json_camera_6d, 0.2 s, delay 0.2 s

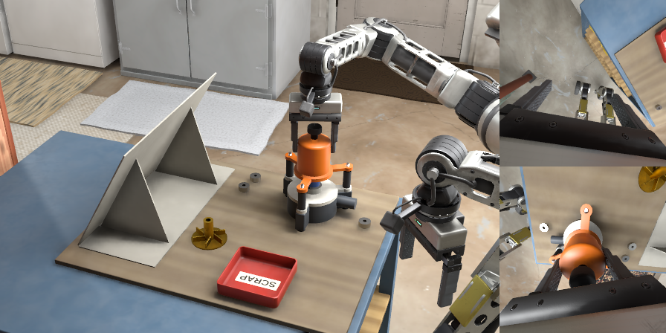R 143 -45 1556, 2 85 52, -100 -2 7, 72. L 277 170 1109, 1 85 52, -31 -49 81, 110. Base. Camera 963, -1 -85 -52
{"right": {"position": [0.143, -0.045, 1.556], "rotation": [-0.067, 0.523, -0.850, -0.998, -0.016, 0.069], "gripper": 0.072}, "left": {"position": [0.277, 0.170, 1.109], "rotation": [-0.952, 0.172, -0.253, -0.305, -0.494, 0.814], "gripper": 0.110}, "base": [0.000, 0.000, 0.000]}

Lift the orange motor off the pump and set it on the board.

{"right": {"position": [0.164, -0.055, 1.499], "rotation": [-0.313, 0.501, -0.807, -0.950, -0.149, 0.276], "gripper": 0.062}, "left": {"position": [0.278, 0.170, 1.109], "rotation": [-0.952, 0.171, -0.253, -0.305, -0.495, 0.813], "gripper": 0.110}, "base": [0.000, 0.000, 0.000]}
